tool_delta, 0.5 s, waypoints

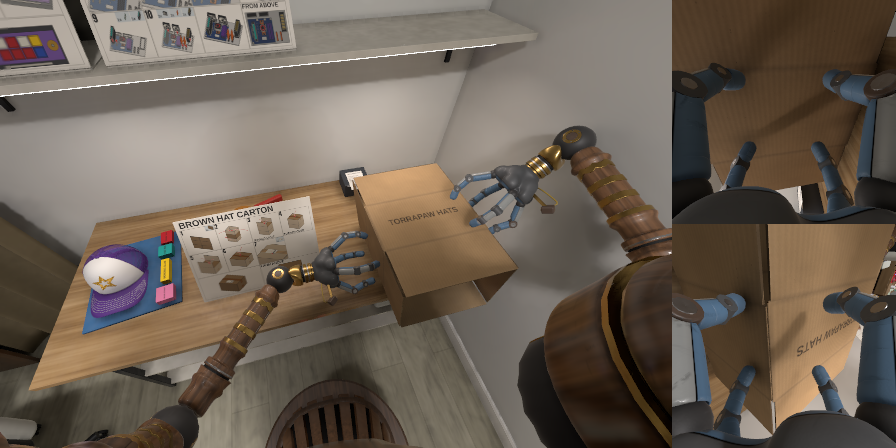R 412 595 515, -64 75 -17, -69 -47 54, 130, tips 0 -75 179, 75 0 179, 0 75 179, -76 -1 179. L 98 736 440, 96 1 26, 18 71 -68, 130, tips 0 75 179, 74 0 179, 0 -75 179, -74 0 179. Base. Camera 874, 0 78 62, 100 0 0

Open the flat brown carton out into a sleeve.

R546551545461539500501t500500500i500500499m499500500r502502500 L499501397500501500499t500500499i501499500m501500500r500500500
